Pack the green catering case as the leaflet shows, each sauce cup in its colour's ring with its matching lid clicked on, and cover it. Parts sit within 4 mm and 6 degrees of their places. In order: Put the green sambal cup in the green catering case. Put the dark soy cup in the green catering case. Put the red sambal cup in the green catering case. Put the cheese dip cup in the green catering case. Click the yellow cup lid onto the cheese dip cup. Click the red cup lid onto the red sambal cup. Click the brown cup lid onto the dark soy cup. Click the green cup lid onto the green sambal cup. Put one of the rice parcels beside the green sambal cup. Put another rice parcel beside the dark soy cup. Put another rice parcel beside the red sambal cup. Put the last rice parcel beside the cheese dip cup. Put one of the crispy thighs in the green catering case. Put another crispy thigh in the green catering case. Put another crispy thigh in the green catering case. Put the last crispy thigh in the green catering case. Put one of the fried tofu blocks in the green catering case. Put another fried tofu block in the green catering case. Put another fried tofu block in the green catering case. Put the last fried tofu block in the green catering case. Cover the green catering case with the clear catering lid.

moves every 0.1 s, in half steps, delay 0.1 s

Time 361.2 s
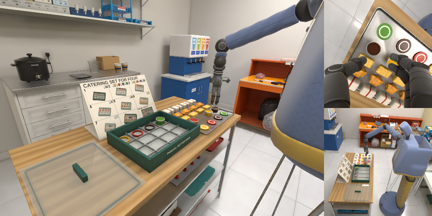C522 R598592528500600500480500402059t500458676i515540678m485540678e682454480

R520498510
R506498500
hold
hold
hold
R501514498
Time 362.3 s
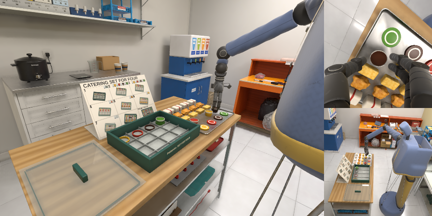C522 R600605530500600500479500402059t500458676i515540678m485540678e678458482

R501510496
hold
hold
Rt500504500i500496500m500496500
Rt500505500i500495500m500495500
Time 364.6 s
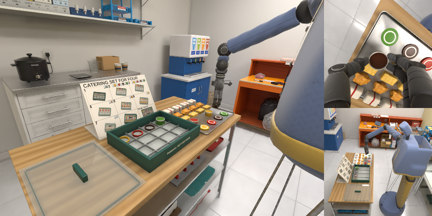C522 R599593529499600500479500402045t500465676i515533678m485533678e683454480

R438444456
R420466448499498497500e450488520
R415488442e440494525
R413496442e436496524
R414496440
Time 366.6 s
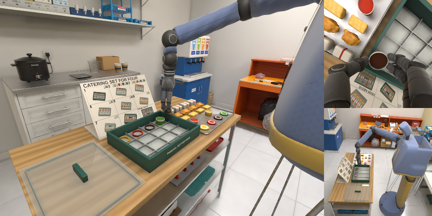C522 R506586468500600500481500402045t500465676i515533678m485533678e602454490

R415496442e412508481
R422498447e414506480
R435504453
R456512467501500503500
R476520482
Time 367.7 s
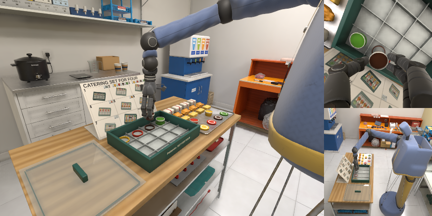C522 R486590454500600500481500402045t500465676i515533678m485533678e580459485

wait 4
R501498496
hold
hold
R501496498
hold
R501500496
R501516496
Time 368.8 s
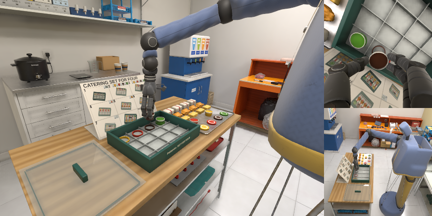C522 R486590454500600500481500402045t500465676i515533678m485533678e580459485

R501534496
R501550496
R501556498e487532494
R501544498e489524495
R501526496t500506499i500495499m500495499e495520496
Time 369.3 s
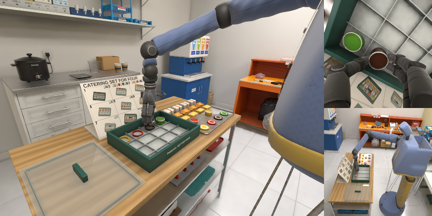C522 R486601454500600500481500402045t500465676i515533678m485533678e578465484

R500510494500500500500t500502500i500498500m500498500e497512497
Rt500499500i500501500m500501500e499512497
Rt500498500i500502500m500502500
Rt500497500i500504500m500504500
hold
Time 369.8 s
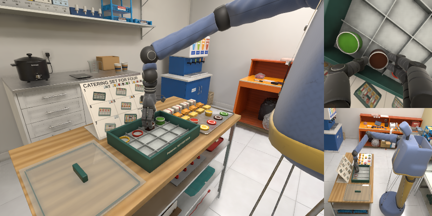C522 R486605454500600500481500402049t500463677i515535679m485535678e577468483

hold
R499494496
R499486496
R501472498
R503458499
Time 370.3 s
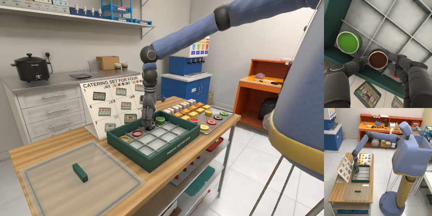C522 R486604454500600500481500402053t500461677i515537679m485538679e578467483

R508442500
R520434504t500497500i500503500m500503500e524458511
R548450513
R578472524t500497500
R593490531500502500500
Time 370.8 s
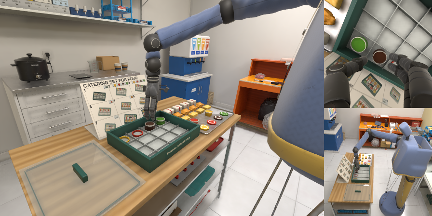C522 R494590456500600500481500402058t500459677i515540679m485540678e591457488

R596500530
R594504527e590498515
R592504528e584494511
R590504528
R592504526499502497500
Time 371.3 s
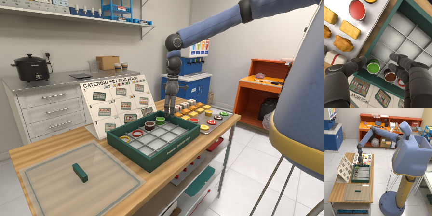C522 R520591465499600500480500402059t500458677i515540679m485540678e617457492

R596500530
R594504529e597498498
R582504525e587498496
R571502522e575500494
R556502515500502500500e559502493
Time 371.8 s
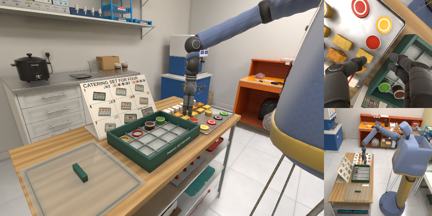C522 R545592474500600500479500402059t500458677i515540679m485540678e641456491

R539500510
R519498506
hold
R499496497
hold
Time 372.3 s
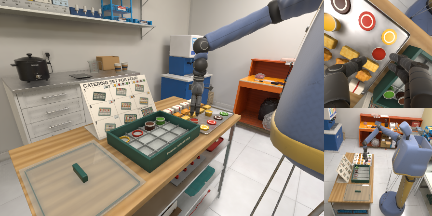C522 R552593476500600499479499402059t500458677i515540679m485540678e647456491

hold
hold
R501516496
R501536496
R501548496
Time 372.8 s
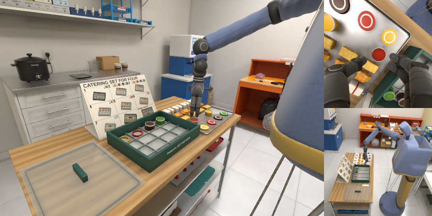C522 R552597476500600499478499402059t500458677i515540679m485540678e646458491

R500550494
R499540496502500501500e489518501
R501524496
R501508496
hold
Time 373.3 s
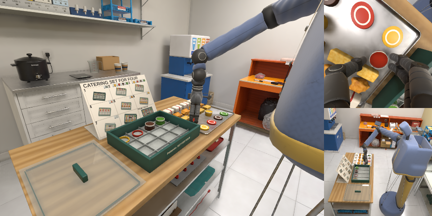C522 R552607476500600500479500402059t500458677i515540679m485540678e643462491

hold
R501498498t500505500i500495500m500495500
Ri500494500m500494500
Rt500505500
Rt500506500i500494500m500494500
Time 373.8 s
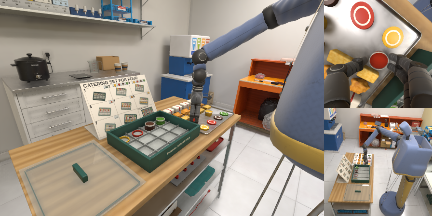C522 R552607476500600500479500402050t500463677i515535679m485535678e643463491

Rt500506500i500494500m500494500
Rt500501500i500499500m500499500
Rt500504499i500497499m500497499
Rt500507498i500495498m500495498
Rt500509497i500493498m500493498
hold
Rt500509498i500493499m500493499
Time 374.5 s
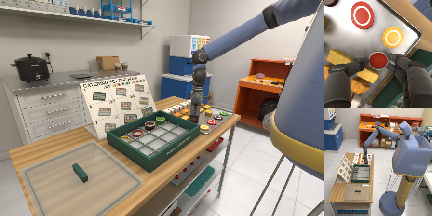C522 R552607476500600500479500402046t500465677i515533678m485533678e643463491

hold
hold
R499494496
R499488497
R501472498
R501456496
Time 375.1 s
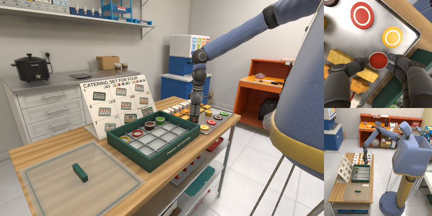C522 R552606476500600500479500402045t500465677i515533678m485533678e644462491

R495436494
R486424491
R460430479e469466505
R433446467
R414466459501498498500
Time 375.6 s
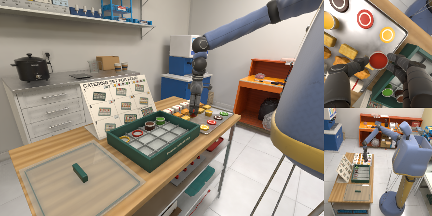C522 R546589473499600500479500402045t500465677i515533678m485533678e639454492

R409486455
R408494453
R410496453e400504498
R410496453e399502494
R408496453500498500500e405506488
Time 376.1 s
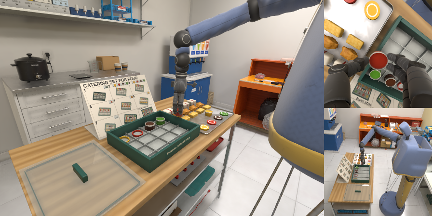C522 R524586462500600500479500402045t500465677i515533678m485533678e617454492

R408496453e405510488
R410498453e405510483
R410498453
R407492457
R410496453499498502500e408508472
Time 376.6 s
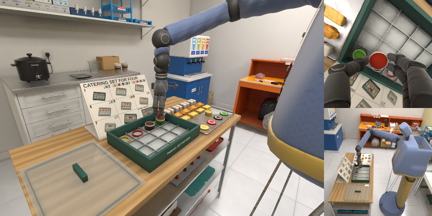C522 R495586449501600500480500402045t500465677i515533678m485533678e584456486

R412498454e413506469
R419500458e420512469
R432506462e432516471
R453512475
R474518488
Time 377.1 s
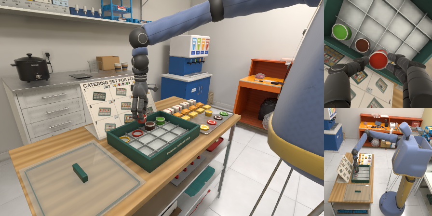C522 R473587438501600500481500402045t500465677i515533678m485533678e564458478

R492514493
hold
hold
hold
hold
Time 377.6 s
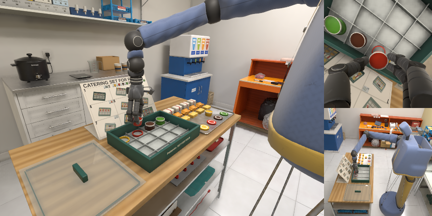C522 R471590437500600500481500402045t500465677i515533678m485533678e562460477

R501518496
R501538496
R501552496
R501554498
R501544496
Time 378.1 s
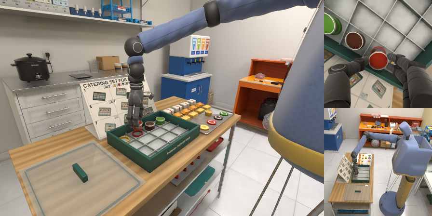C522 R471597437500600500481500402045t500465677i515533678m485533678e561465477

R501526498t500506499i500495499m500494499
R502512494t500502500i500498500m500498500
R500502494t500499500i500501500m500501500
Rt500498500i500502500m500502500
Rt500497500i500504500m500504500
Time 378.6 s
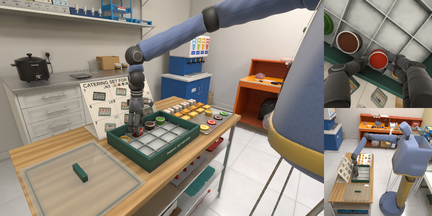C522 R471605437500600500481500402048t500463677i515534679m485534679e561470476

hold
Rm500503500
R501496496i500502500
R501492496
R501486498e494492498
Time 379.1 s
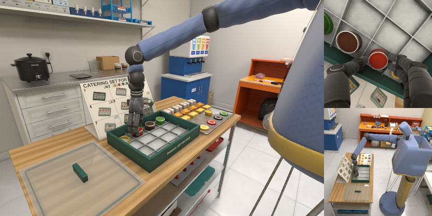C522 R471604436500600500481500402054t500461677i515538679m485538679e561470476

R501472498i500500499e499482502
R501456496500498500500e505474506
R508442500500492500500
R516434509501484498500t500497499i500503500m500503499
R539450524503474499500
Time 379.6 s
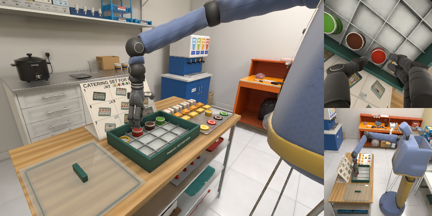C522 R473592438500600500488500401055t500461677i515538678m485538678e564461478

R560472535503468499500
R569488542501464498500t500499500m500501500e565476526
R568496544500464500500e565482526
R569502542502464501500e566482524
R571502541503464499500
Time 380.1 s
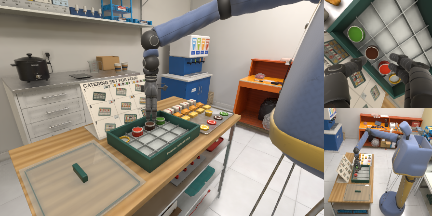C522 R492590449499600502521502402060t500458676i515540678m485541678e581454485

R568494544503464499500
R571502543500464500500
R571500543500464500500
R570498545502466501500e573484514
R571500543502466501500
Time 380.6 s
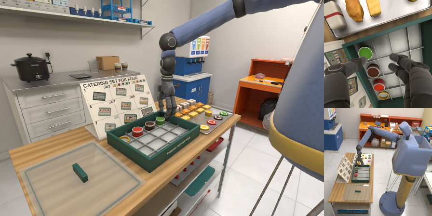C522 R511590463498600502554503416060t500458676i515540678m485541678e602449490

R569500542502464501500
R569500542502464501500
R571498543502464501500
R572500543502464501500e589518502
R570500545502464501500e594524500
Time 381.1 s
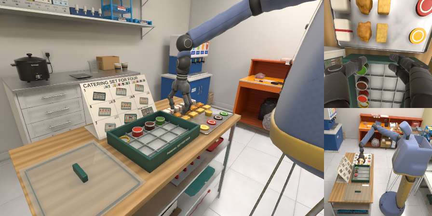C522 R531590475496600503580505440060t500458676i515540678m485541678e626449492

R571500543502464501500e585508497
R569498542502466501500
R569500542500466500500e582506492
R569502542500464500500
R570500545501464503500e586522485
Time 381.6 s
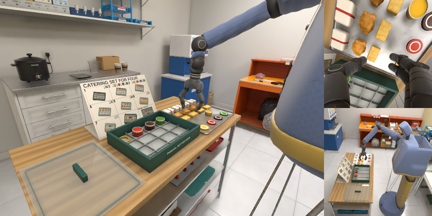C522 R550591488494600501595506470060t500458676i515540678m485541678e649450490

R571500543501464503500e585520482
R572500543500464500500e574508483
R568498544502464501500e560502483
R569500542502464501500e567514481
R569498542499466502500e565520478
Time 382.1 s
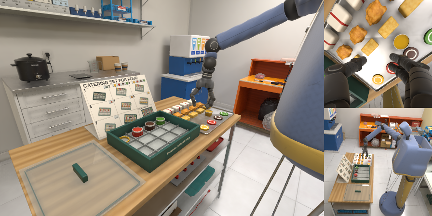C522 R570592501492600500600508505060t500458676i515540678m485541678e670453485

R565498539499468502500e553510483
R556500536502472501500
R540500525500478500500
R530498518500484500500
R515496507
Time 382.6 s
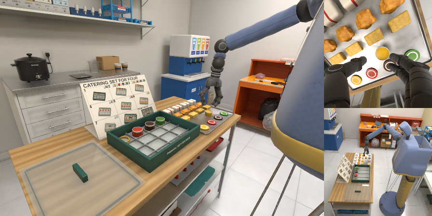C522 R583593510491600497596509528060t500458676i515540678m485541678e680454481

R504496499
hold
hold
hold
R499516497
R499536497
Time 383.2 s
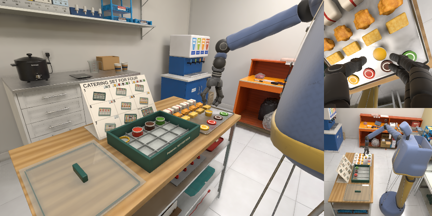C522 R584594511492600497595509530060t500458676i515540678m485541678e681455481

R500548500
R500552500
R501540498
R501524496e488508505
R502510494e491500503
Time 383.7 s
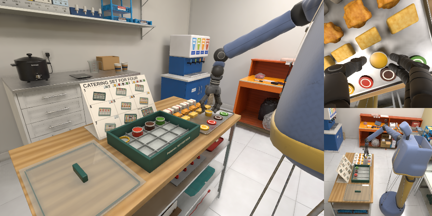C522 R584607511492600497595509530060t500458676i515540678m485541678e676458483

Re495504503
hold
Rt500504500i500496500m500496500
Ri500495500m500495500
R501498498500498500500t500504500
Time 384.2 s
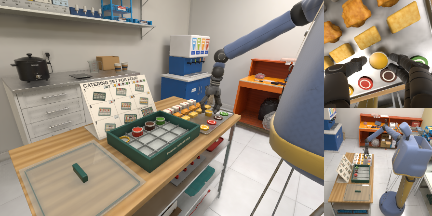C522 R584607511492600497595509530055t500461676i515538678m485538678e676458483

Rt500504500i500495500m500495500
Rt500504500i500495500m500495500
Rt500505500i500495500m500495500
Rt500499500i500500501m500495500
Rt500502500i500499500m500499500
Rt500505499i500496499m500497499
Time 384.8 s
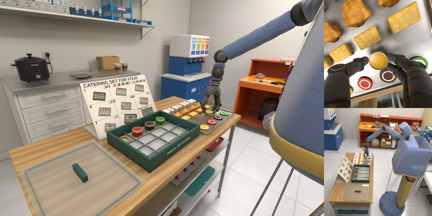C522 R584607511492600497595509531047t500464677i515533678m485533678e676458483

Rt500509498i500494498m500496499
hold
Rt500509498i500494499m500494499
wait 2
R499494496
R499488496e505508497
R499472497e512512495
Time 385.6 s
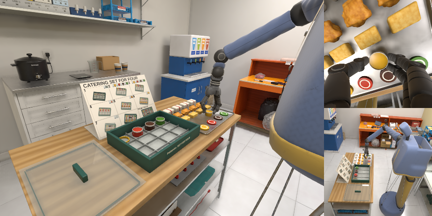C522 R584607511492600497595509531045t500465676i515533678m485533678e676458483

R499452497e516502495
R495430494500502500500e522488490
R485418487e514480494
R458430468501504498500e486482504
R432450450501504498500e461492517
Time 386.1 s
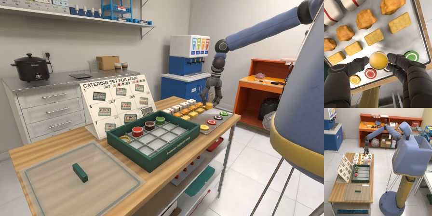C522 R580590508491600498595509529045t500465676i515533678m485533678e681456481

R416472441500504500500e445494523
R413490437498504499500e430498524
R413496436498504499500e425504525
R414496434500504500500e424502523
R414496432500506500500e418504523
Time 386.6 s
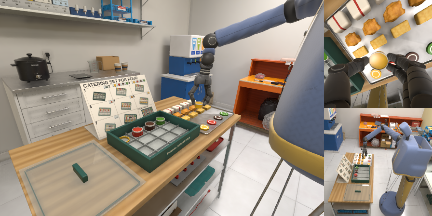C522 R556586491492600498597508525045t500465676i515533678m485533678e662455488

R414496434e414506520
R414496434499504502500e415504518
R413496436499504502500
R413496436500504500500
R413496436500504500500
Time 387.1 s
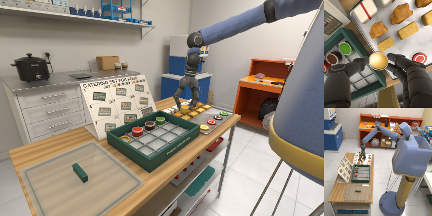C522 R532586473492600498598508520045t500465676i515533678m485533678e636456492

R413496436499504502500
R415498436499504502500e404506500
R413496436500506500500e401504495
R414494434e404514491
R412496433501504503500e405514488
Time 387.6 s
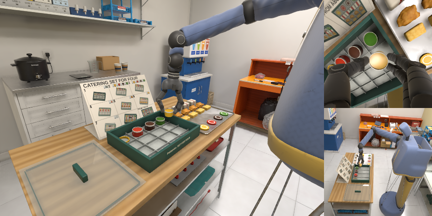C522 R510586458492600498598508516045t500465676i515533678m485533678e614457492

R416502434501504503500e401514482
R413494436499504502500e402512478
R413492436500504500500e401512474
R415498436500504500500e403514470
R413498436499506502500e406512467
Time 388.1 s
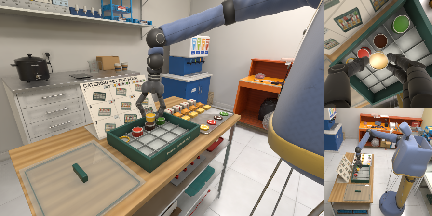C522 R485586440492600499599508512045t500465676i515533678m485533678e585460486

R414498434
R416496434501504503500
R422498440502504501500
R432504448500504500500
R453512462
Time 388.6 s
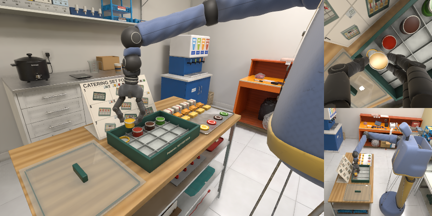C522 R462587423492600499599508508045t500465676i515533678m485533678e559463476

R475520480
R490514491
hold
hold
hold
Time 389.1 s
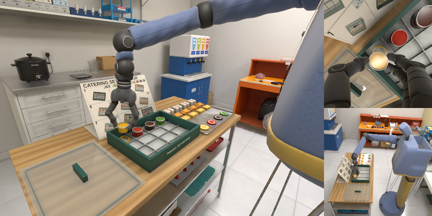C522 R457590420491600499599509507045t500465676i515533678m485533678e552466471

hold
R499516497
R499538497
R499552497e490530491
R499554497
R501544498
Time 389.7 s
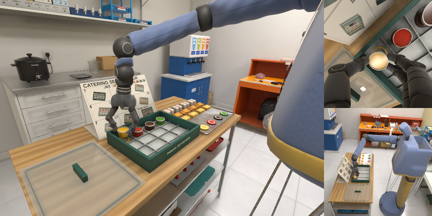C522 R457600419492600499599508507045t500465676i515533678m485533678e550472470

R501526498t500506499i500495499m500495499
R503510497t500502500i500498500m500498500
R503502497502500501500t500499500i500501500m500501500
Rt500498500i500502500m500502500
Rt500497500i500504500m500504500
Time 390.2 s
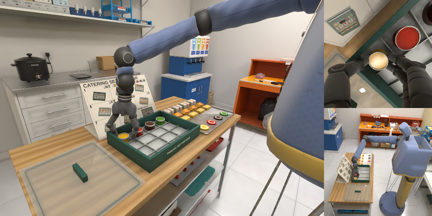C522 R457605419491600499599509507047t500464677i515534678m485534678e550475469

hold
R501498498t500497500
hold
R501494498
R501488498t500497500m500502500
R499474497m500501500
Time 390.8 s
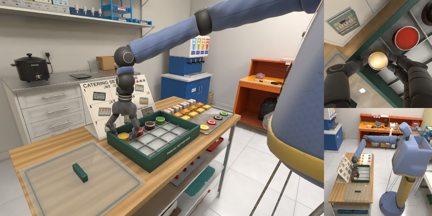C522 R457605420491600499599509507053t500461677i515537678m485537678e551474469

R501458498t500500499
R508438500t500501500
R522430505t500504500i500495500m500496500
R552448516499500497500t500504501i500494500m500495500
R579472529499500496500t500504500m500495500
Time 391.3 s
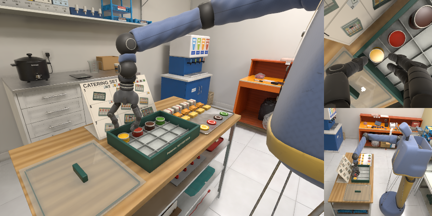C522 R463590422491600499599509507049t500463676i515534678m485535678e557465475

R592490535t500505500m500496500e577486541
R593498537t500503499i500497499e579488537
R594502535499502496500t500502500i500499500
R594502533
R594504533501500496500i500501500
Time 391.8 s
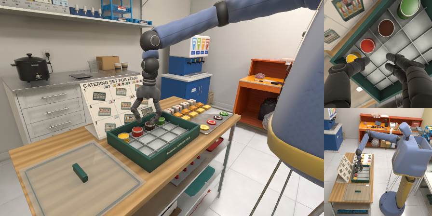C522 R486589431493600499600507506041t500467676i515530678m485531678e575462483

R594502535501500496500
R594500535
R594500535499502496500e590494519
R594502535e590492515
R592502535
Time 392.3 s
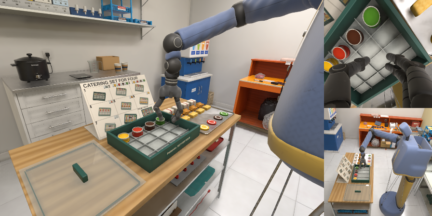C522 R516591443495600500600505506041t500467676i515531678m485531678e606461491

R592502535501500496500
R594502535
R594502535499500496500
R594502535e601494498
R592500533e600488493
